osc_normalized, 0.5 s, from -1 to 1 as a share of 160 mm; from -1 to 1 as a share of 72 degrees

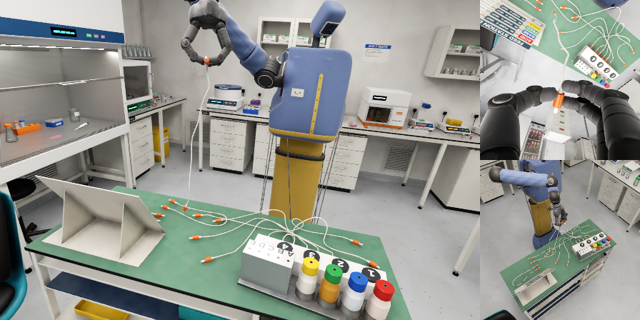R 813 -285 681, 27 11 -96, -47 88 -3, 6, tips 0 -16 159, 15 12 161, -15 14 161. Base. Camera 1572 50 718, -89 -25 -38, -29 95 6

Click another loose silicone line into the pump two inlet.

[0.102, 0.204, -0.227, 0.000, 0.000, 0.000, 1.00, 0.000, 0.005, -0.006, 0.000, 0.000, 0.000, 0.000, -0.006, 0.000, 0.000, 0.000, 0.000]
